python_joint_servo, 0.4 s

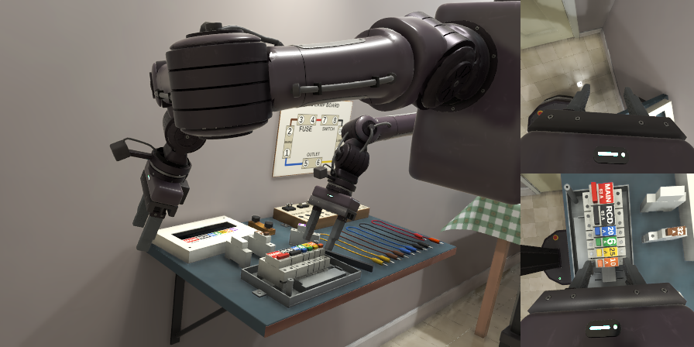R joints 66 41 -92 109 -58 -12 -120, 390 -31 83, 0 39 -92, 100 0 0, 57. L joints 26 79 -33 114 -75 -27 4, 446 405 157, 30 14 -94, 90 -36 23, 63. Torso joints 794. Base. Camera -228 791 458, 70 -68 -22, -67 -73 12
right.servo_j([1.159, 0.715, -1.600, 1.910, -1.005, -0.214, -2.100])
right.gripper.move(0.057)
left.servo_j([0.448, 1.381, -0.571, 1.985, -1.310, -0.475, 0.076])
left.gripper.move(0.063)
torso.move(0.794)
base.move(0.000, 0.000, 0.000)

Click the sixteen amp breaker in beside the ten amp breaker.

right.servo_j([1.386, 0.579, -1.668, 1.799, -1.259, -0.118, -2.130])
right.gripper.move(0.063)
left.servo_j([0.451, 1.380, -0.570, 1.984, -1.313, -0.473, 0.076])
torso.move(0.793)
